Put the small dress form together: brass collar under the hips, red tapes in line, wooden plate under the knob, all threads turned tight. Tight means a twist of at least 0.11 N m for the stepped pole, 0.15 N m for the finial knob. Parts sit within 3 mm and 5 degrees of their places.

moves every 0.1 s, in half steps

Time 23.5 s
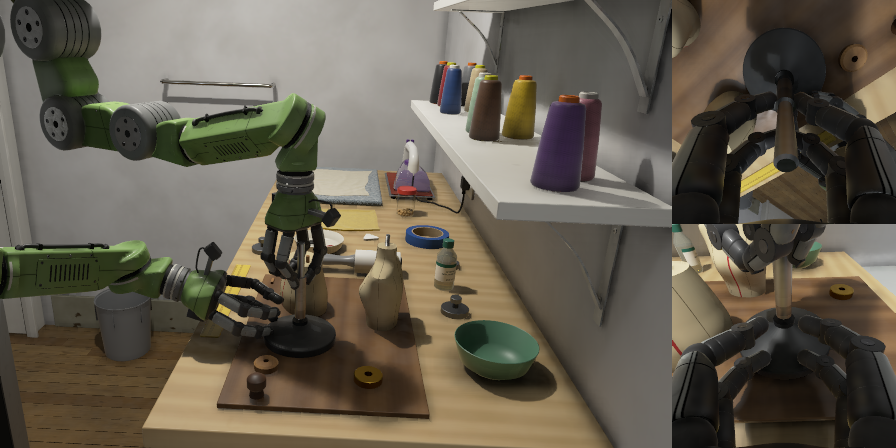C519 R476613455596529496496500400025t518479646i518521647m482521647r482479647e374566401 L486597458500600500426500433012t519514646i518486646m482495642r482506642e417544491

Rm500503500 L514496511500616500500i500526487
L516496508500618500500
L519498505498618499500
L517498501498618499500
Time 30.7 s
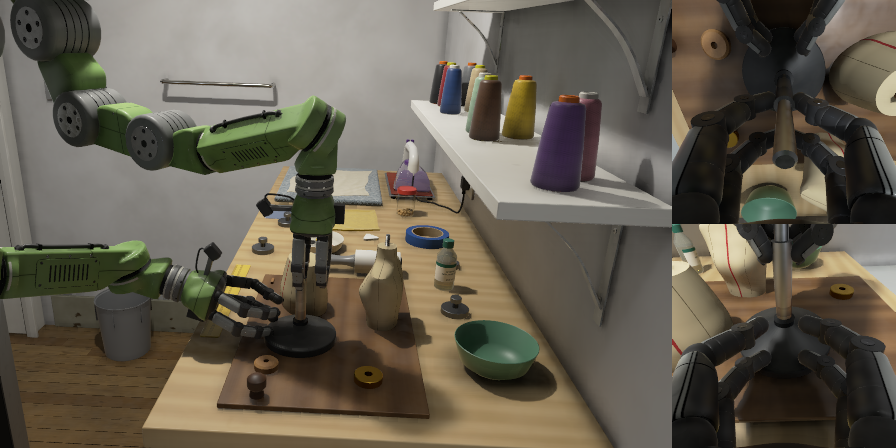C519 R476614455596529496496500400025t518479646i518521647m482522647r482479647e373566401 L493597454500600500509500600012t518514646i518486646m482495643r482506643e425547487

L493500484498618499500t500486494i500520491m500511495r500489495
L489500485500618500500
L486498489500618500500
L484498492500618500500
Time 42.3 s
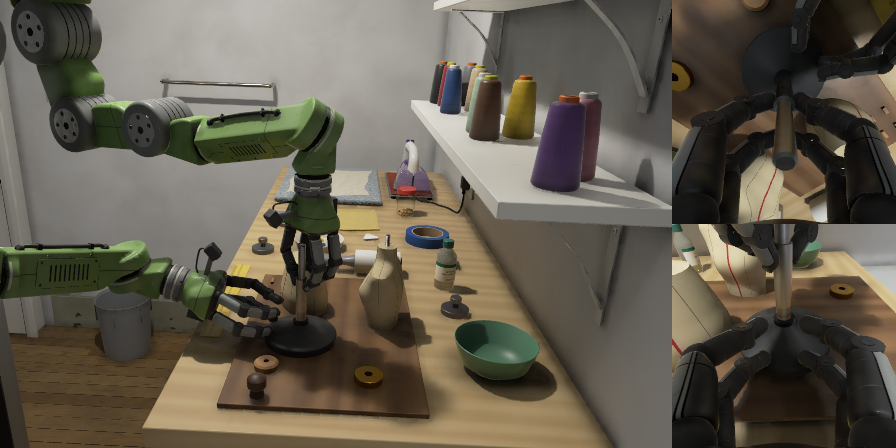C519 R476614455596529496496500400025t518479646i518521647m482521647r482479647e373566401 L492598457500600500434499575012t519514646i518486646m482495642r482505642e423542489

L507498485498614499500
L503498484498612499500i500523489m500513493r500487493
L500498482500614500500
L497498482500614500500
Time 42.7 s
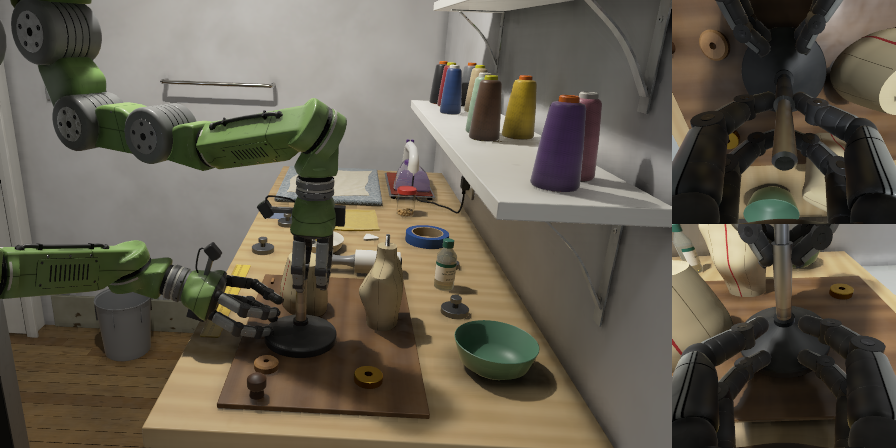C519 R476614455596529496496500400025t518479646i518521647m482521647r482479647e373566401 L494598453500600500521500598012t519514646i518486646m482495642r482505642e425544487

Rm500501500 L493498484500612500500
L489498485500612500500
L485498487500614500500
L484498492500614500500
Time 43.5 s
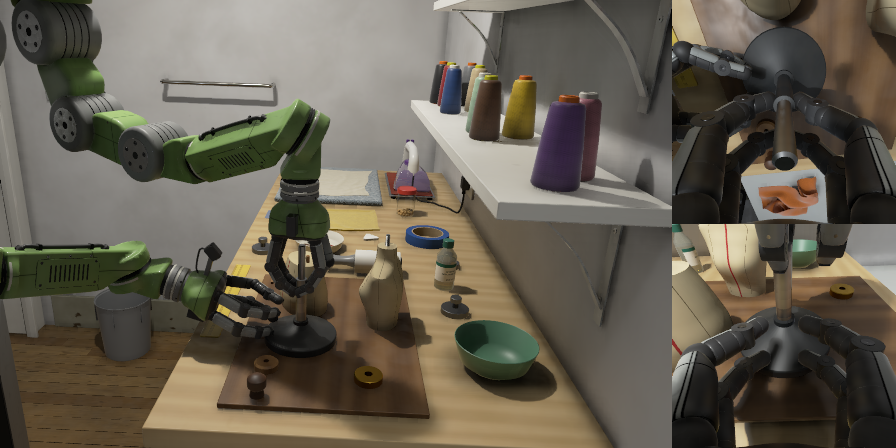C519 R476614455596529496496500400025t518479646i518521647m482521646r482479647e373566401 L488598450500600500598500480012t519514646i518486646m482495642r482505642e422552486

L484498507500608500500t500488494i500518492m500510495r500490495
Rm500500501 L488498508500578500500t500496499i500506498m500504499r500496499
L492498506502544501500t500501500i500499500m500499500r500501500
L497498503502514501500t500501500i500499500m500499500r500501500
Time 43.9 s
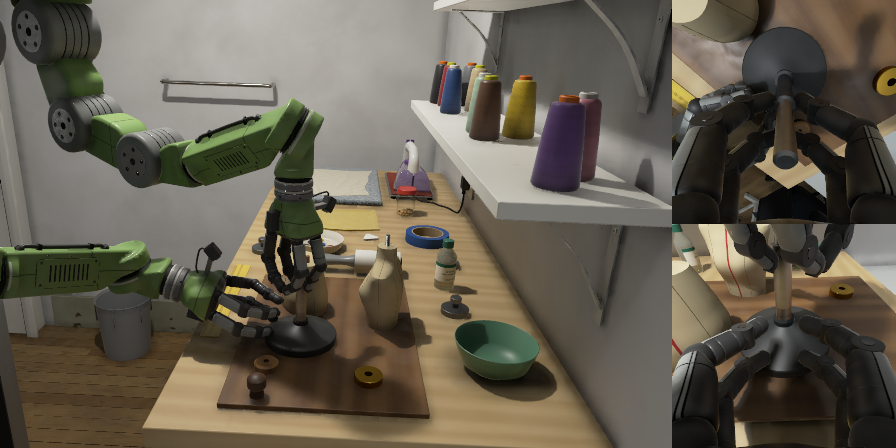C519 R476614455596529496496500400025t518479646i518521647m482521647r482479647e373566401 L486598451500600500570500429015t519516647i518484646m482493643r482507643e420555486

L501500498500488500500t500501500i500498500m500498500r500502500
L505500497500444500500t500502500i500498500m500498500r500502500
Rm500501500 L511500493500404500500t500503500i500497500m500497500r500503500
L515500494500384500500
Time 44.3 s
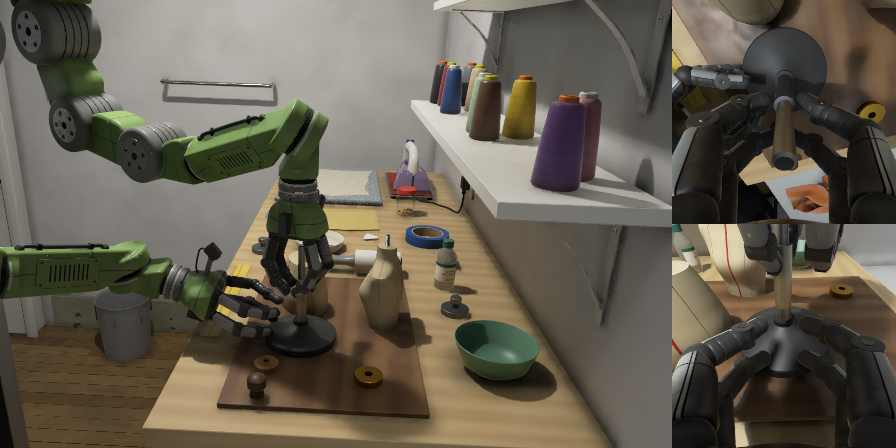C519 R476614455596529496496500400025t518479646i518521647m482521647r482479647e373566401 L488598450500600500595500469021t519518647i518481646m482491643r482509643e421552486

L517498498500380500500t500502500m500493502r500507502
L517498504498380499500m500492503r500508503
L516498506498382499500t500501500i500499500m500492503r500508503
L514500509500382500500
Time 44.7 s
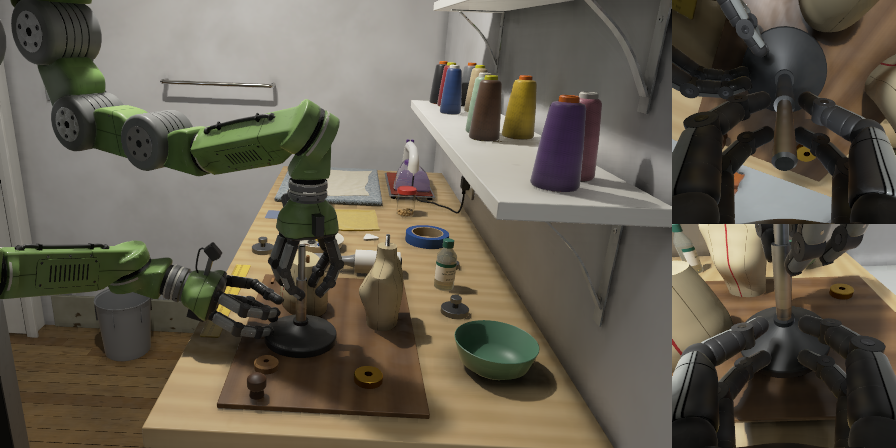C519 R476614455596529496496500400025t518479646i518521647m482521647r482479647e373566401 L491598450500600500585500553024t519520647i518480646m482482646r482518646e424547486

Rr500501499 L513498513500382500500m500497501r500503501
L509498518500382500500
L505498519500380500500m500498500r500502500
L500498518500380500500
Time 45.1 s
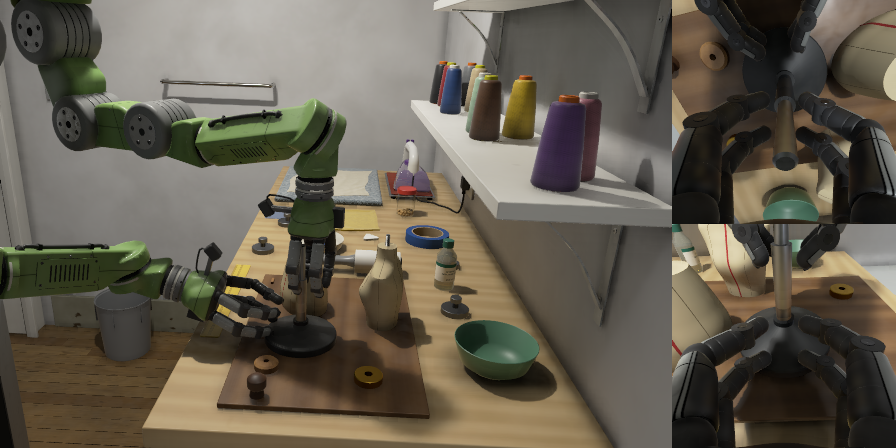C519 R476614455596529496496500400025t518479646i518521647m482521646r482479646e373566401 L493598453500600500514500599024t519520647i518480646m482480646r482520646e425542487

L499498520501386498500t500497500i500502500m500503500r500497500
Rr500499500 L497500516500414500500t500495500i500504500m500504500r500496500
Rr500499501 L497500510500444500500i500504500m500504500r500496500
L496498505500472500500t500495500i500504500m500505500r500495500
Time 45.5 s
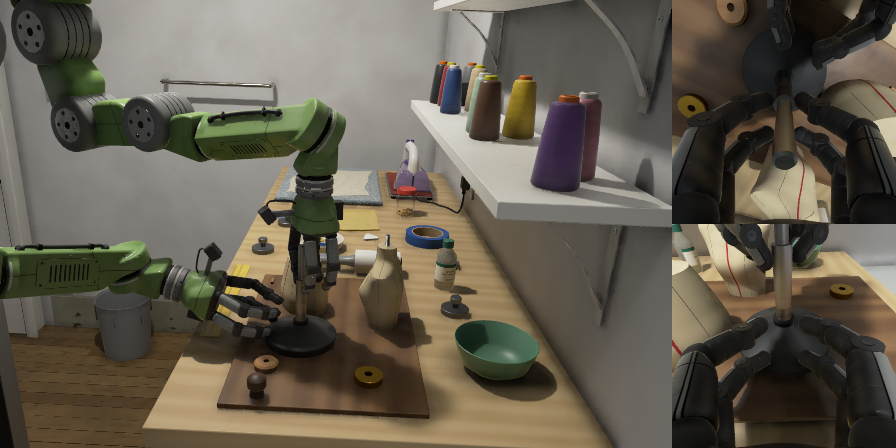C519 R476614455596529496496500400025t518479646i518521647m482521646r482479646e373566401 L493598456500600500461500592017t519516647i518483646m482483646r482517646e424539489

Lt499500500i500504500r500496500
Lt500495498i500507498m500506498r500494498
Lt500484493i500521491m500519491r500481491
L498500499500508500500t500477488i500530483m500528484r500472484
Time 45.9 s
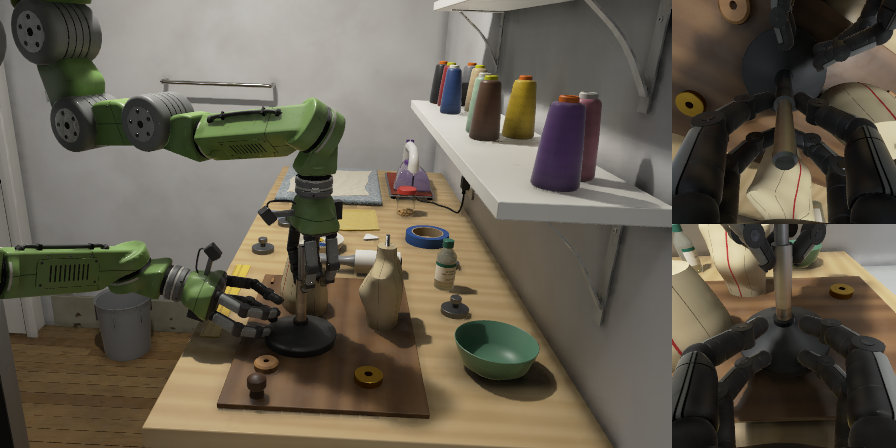C519 R476614455596529496496500400025t518479646i518521647m482521647r482479646e373566401 L493598456500600500458500591012t519514646i518486646m482494643r482506643e423539489

L501500493500544500500t500480490i500527486m500520489r500480489
L502498488500584500500t500481491i500526487m500516491r500484491
L500498484500604500500t500482492i500524488m500515492r500485492
L497498482500606500500i500524489m500514493r500486493
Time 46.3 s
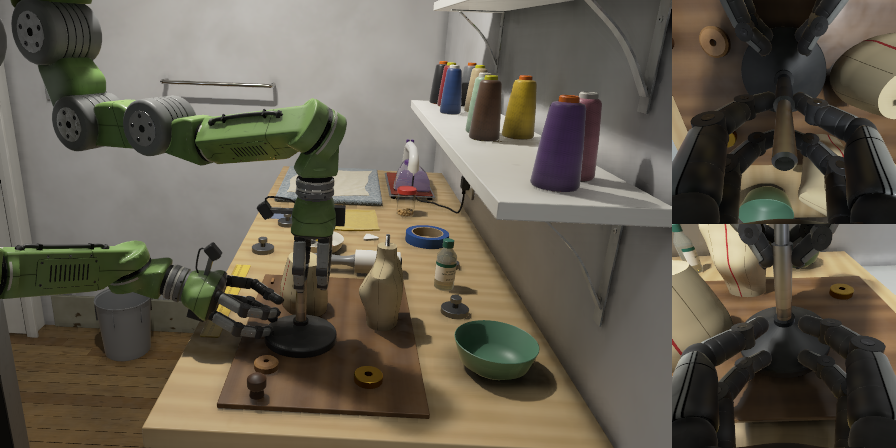C519 R476614455596529496496500400025t518479646i518521647m482521647r482479646e373566401 L494598453500600500516500599012t519514646i518486646m482495642r482505642e424541487

Rr500499501 L493498484500606500500t500483492i500523489
L490498487500608500500t500483493i500522490m500513494r500487494
L487498487500608500500t500484493m500512494
Rr500498500 L485498490500608500500i500521490r500488494
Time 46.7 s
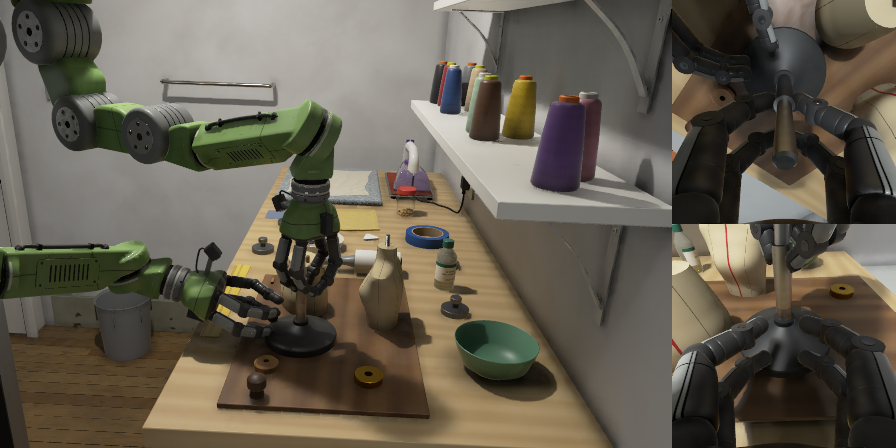C519 R476614455596529496496500400025t518479646i518521647m482521647r482479647e373566400 L492598451500600501575500566012t519514646i518486646m482494643r482505643e424544486

L482498493500606500500t500485494i500520491m500511495r500489495
L483500496500608500500t500486494i500519492m500510496r500490496
Rr500498501e500500500 L482500500500608500500i500518492m500509496r500491496e492528501
L482498503499608502500t500487495i500517493
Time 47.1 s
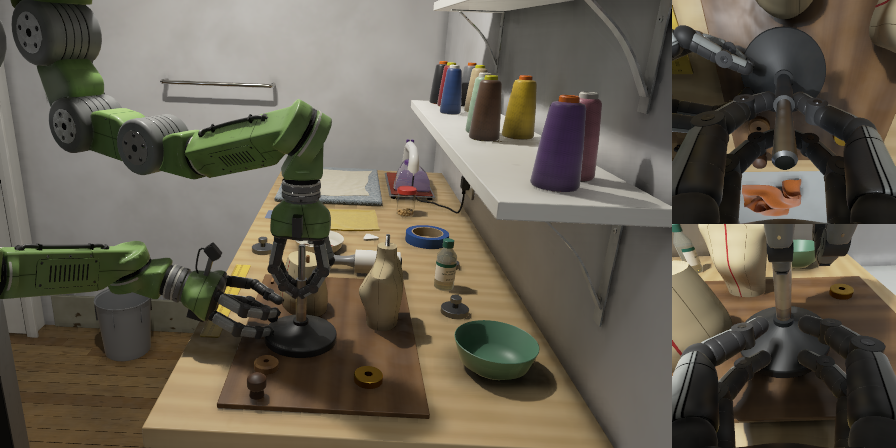C519 R476614455596529496496500400025t518479646i518521647m482521646r482479646e373566401 L488598450500600500599500484012t519514646i518486646m482494643r482506643e422549486

L482500506499606502500t500488495i500516493m500507496r500493496
Rm500501501 L485500509500602500500t500491497i500512496m500505498r500495498
L488500508500576500500t500497499i500504499m500502499r500498499
L492500506500544500500t500501500i500501500m500499500r500501500
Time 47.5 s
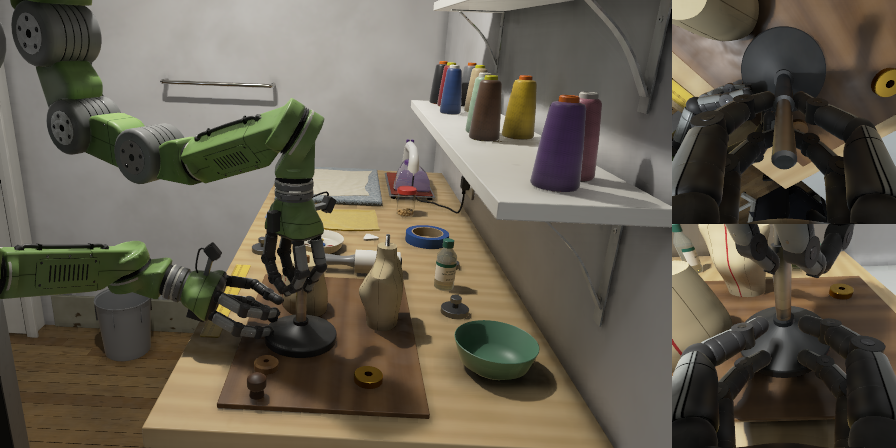C519 R476614455596529496496500400025t518479646i518521647m482521647r482479647e373566401 L486598451500600500570500429014t519514647i518485647m482493643r482506643e420553487

L497500503500512500500t500501500i500499500m500499500r500501500
L500500500500488500500t500502500i500498500m500498500r500502500
L505500497500450500500t500502500i500498500m500498500r500502500
L511498493500414500500t500505500i500495500m500493501r500507501
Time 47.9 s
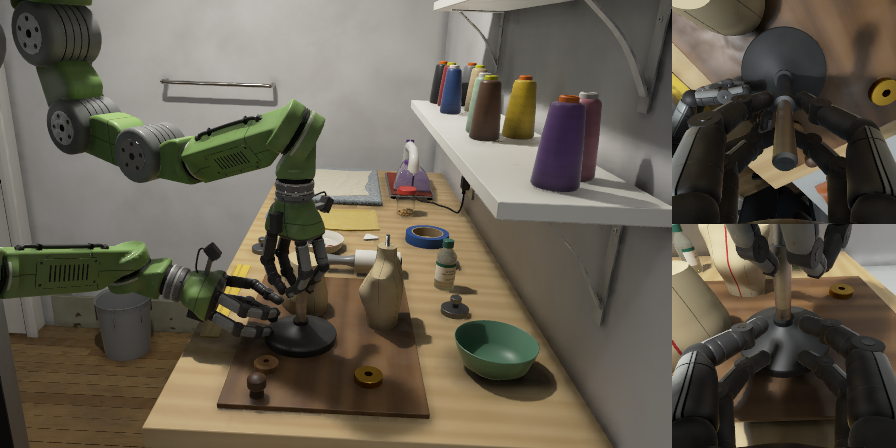C519 R476614455596529496496500400025t518479646i518521647m482521647r482479647e373566401 L487598450500600500583500445019t519517647i518482647m482491644r482509644e420552487

L514498493500398500500i500496500m500491502r500509502
L515498494500394500500i500498500m500491502r500509502
L514498499500394500500m500494502r500507502
Rr500499500 L515498504500394500500m500496501
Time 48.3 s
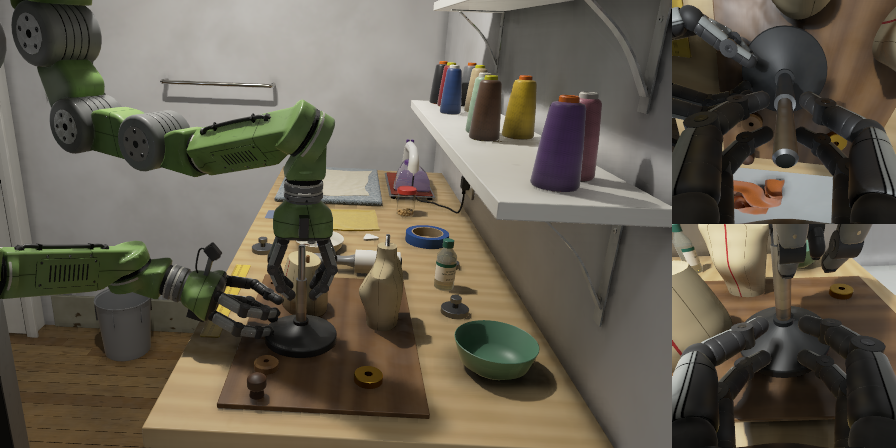C519 R476614455596529496496500400025t518479646i518521647m482521647r482479647e373566401 L490598449500600500598500519025t519521647i518479647m482482646r482519646e423547485

Rm500502500 L515498507500394500500
L512498510500394500500
L510498513498394499500
L509498515498394499500r500501500
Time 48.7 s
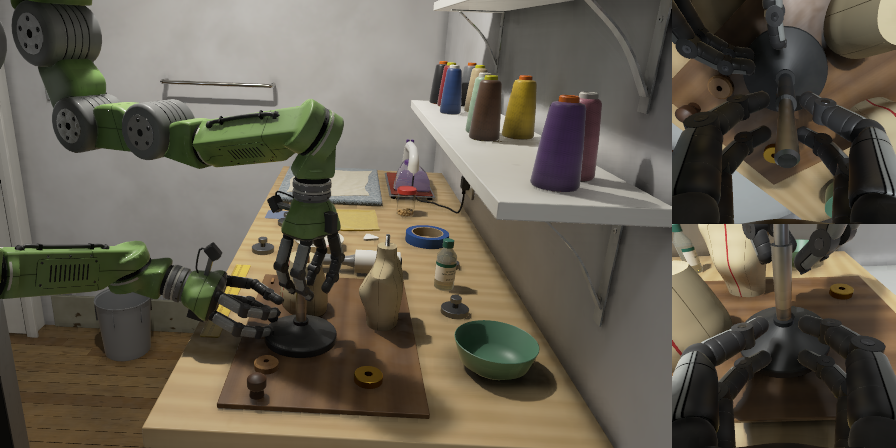C519 R476614455596529496496500400025t518479646i518521647m482521646r482479646e373566401 L493598451500600500557500582025t519521647i518479647m482480646r482520646e424542486

L504500517500394500500
L502498517500394500500
L499500517500394500500
L499500517500398500500t499496499i500503500m500502500r500498500
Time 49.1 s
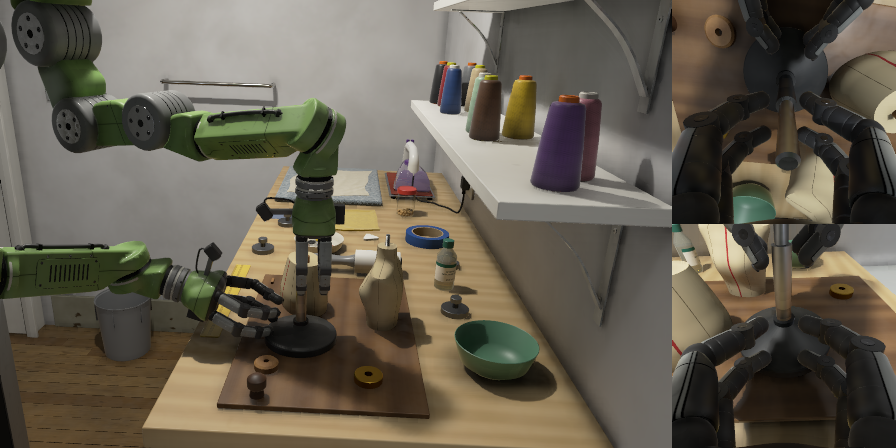C519 R476614455596529496496500400025t518479646i518521647m482521646r482479646e373566401 L493598454500600500493500600025t519521647i518479647m482480646r482521646e424538488

Rr500499501 L496500515500420500500t499494499i500505500m500504500r500495500
L495498509500448500500t500494500i500505500
L496498505500474500500t500496500i500505500m500504500r500495500
Lt500501500i500505500m500504500r500495500
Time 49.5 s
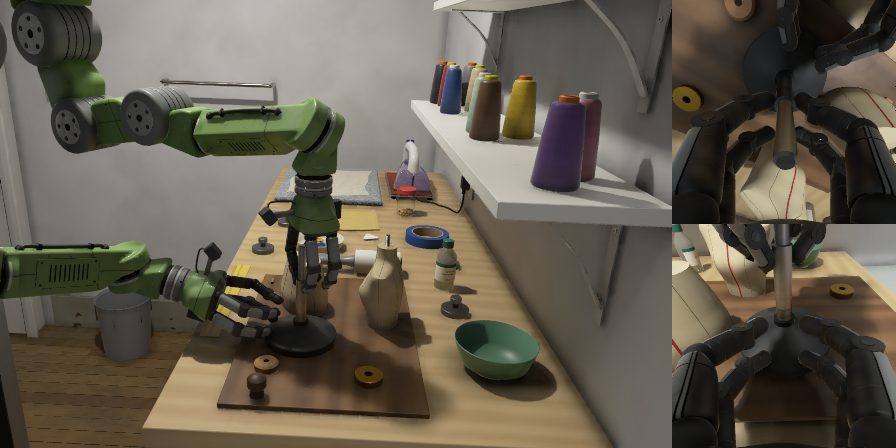C519 R476614455596529496496500400025t518479646i518521647m482522646r482479647e373566401 L493598456500600500452500588016t518516647i518484647m482484646r482516646e423537489

Li500501499m500504500r500495500
L498500499500500500500i500500499m500504500r500495500
Rm500501501 Lm500504500
Rr500498500 L499498502500508500500t500487495i500519493m500515493r500484493
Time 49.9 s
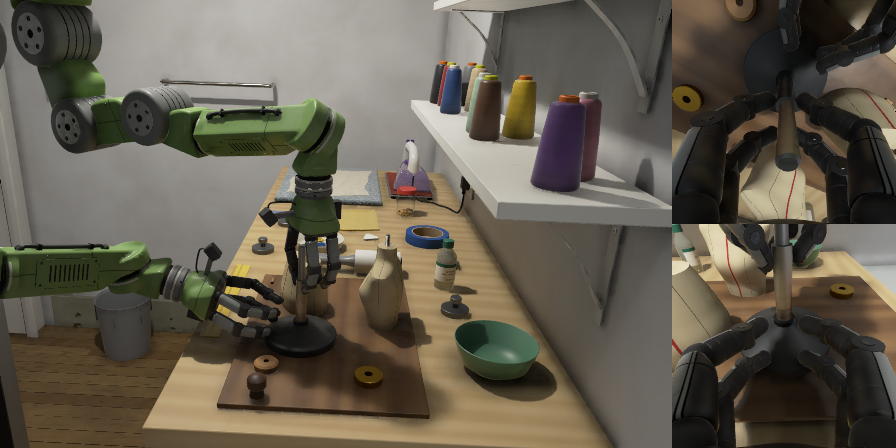C519 R476614455596529496496500400025t518479646i518521647m482521647r482479647e373566401 L493598456500600500452500588016t518517647i518485646m482490646r482510646e423537489

L501498496500546500500t500475488i500535481m500531481r500469480
L503498487500588500500t500467480i500545468m500538470r500462469
L500498484500610500500t500468481m500535473r500465472
L498498483500614500500t500468481m500535474r500465473
